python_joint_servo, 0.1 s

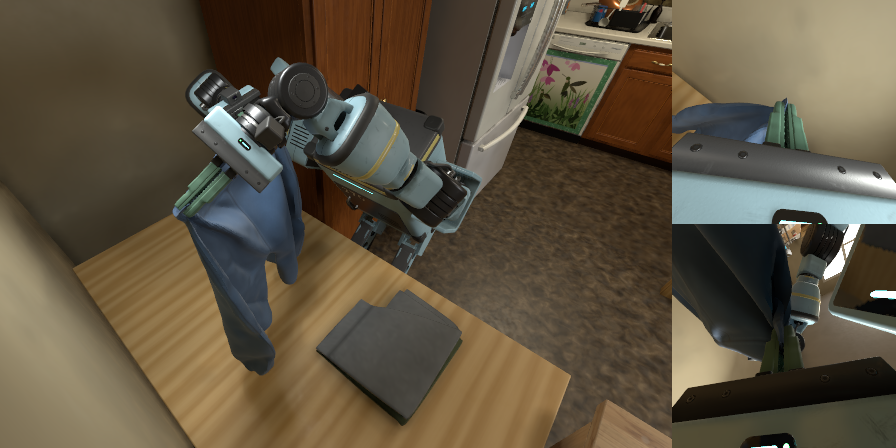R joints -26 131 100 106 154 -30 165, 446 -38 1323, 14 99 -1, -96 14 24, 3. L joints 159 14 -73 51 -109 77 -104, 696 129 1363, 88 -14 -46, 22 -73 65, 3. Torso joints 319. Base. Camera 818 499 1644, -54 -49 -69, -66 75 -2
right.servo_j([-0.451, 2.295, 1.750, 1.843, 2.689, -0.521, 2.878])
right.gripper.move(0.003)
left.servo_j([2.777, 0.253, -1.277, 0.886, -1.896, 1.344, -1.820])
left.gripper.move(0.003)
torso.move(0.319)
base.move(0.000, 0.000, 0.000)

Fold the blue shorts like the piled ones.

right.servo_j([-0.404, 2.389, 1.717, 1.820, 2.701, -0.426, 2.887])
right.gripper.move(0.000)
left.servo_j([2.783, 0.221, -1.299, 0.787, -1.904, 1.327, -1.964])
left.gripper.move(0.000)
